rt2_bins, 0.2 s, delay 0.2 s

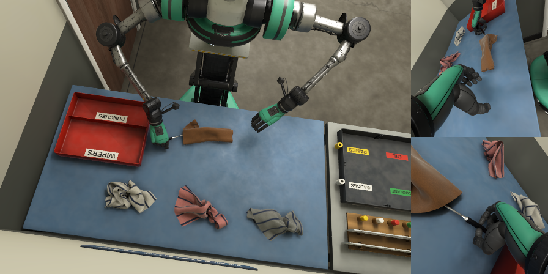R 469 -196 816, -3 -2 -100, 91 42 -4, 2, tips 18 34 106, 18 58 107, 7 44 64, -10 41 58, -22 41 53. L 347 242 937, 1 0 -100, -50 87 0, 60, tips 15 -9 125, 21 -84 126, 4 -84 126, -13 -85 122, -28 -87 109. Base. Camera 909 -25 2083, -36 2 -93, -13 99 7

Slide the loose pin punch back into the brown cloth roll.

0 127 129 130 132 130 125 254 128 128 128 128 127 128 128 128 128 128 128 128 128 128 128 128 128 128 128 128 128 96 128 128 128 128 128 128 128 128 128 128 128 128 128 128 128 128 128 128
